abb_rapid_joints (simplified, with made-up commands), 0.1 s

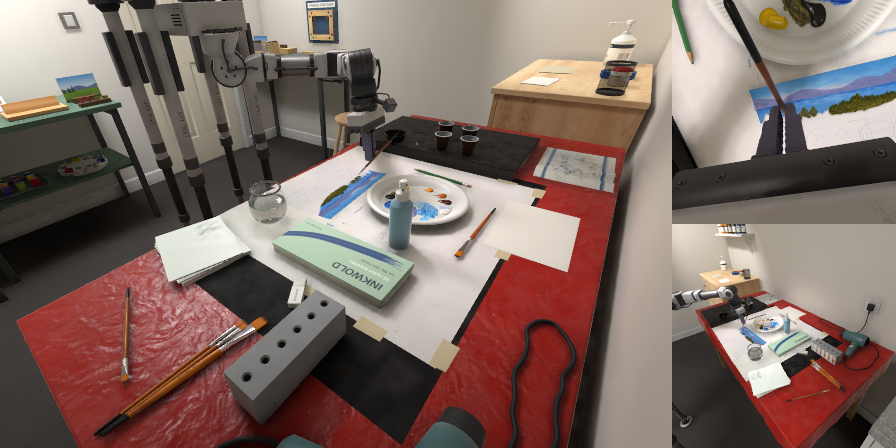R joints -57 86 83 105 98 92 129, 764 44 72, 15 0 -99, 8 -100 2, 5. Torso joints 523. Base. Camera 1239 -641 417, -55 61 -56, 76 64 -4
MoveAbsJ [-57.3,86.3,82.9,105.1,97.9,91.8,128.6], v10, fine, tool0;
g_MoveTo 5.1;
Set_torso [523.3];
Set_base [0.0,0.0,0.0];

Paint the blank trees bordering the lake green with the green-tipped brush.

MoveAbsJ [-56.6,86.1,83.3,103.5,98.2,91.3,129.3], v80, fine, tool0;
g_MoveTo 0.0;
Set_base [0.2,0.0,0.0];
